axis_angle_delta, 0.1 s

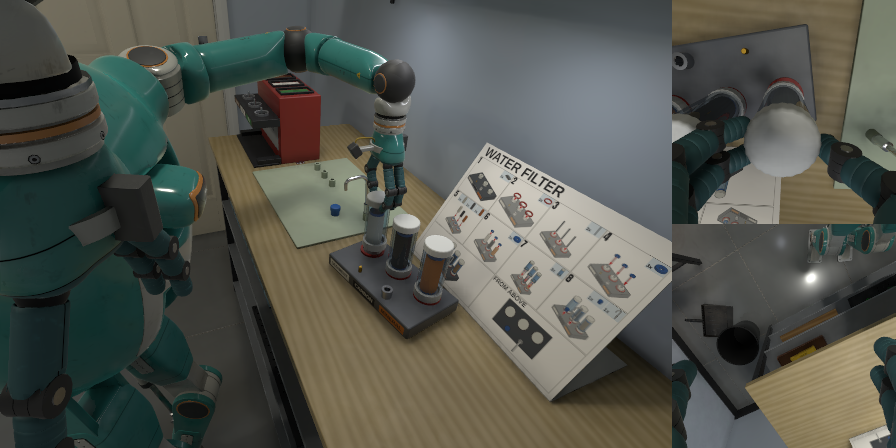R 260 -319 350, 0 0 -100, 0 100 0, 126, tips 0 -75 146, 12 74 147, -12 74 147. L 484 223 173, 1 -1 -100, -43 90 -1, 43, tips 0 30 145, 12 -31 146, -12 -29 146. Base. Camera 398 -478 571, -1 83 -56, 100 4 5

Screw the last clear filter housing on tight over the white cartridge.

right position: 0.0 0.0 0.0
left position: 0.0 0.0 -0.1; gripper: 2.9; thumb: 0.0 -2.4 -0.9; index: 0.0 2.1 -0.6; middle: 0.0 1.9 -0.6
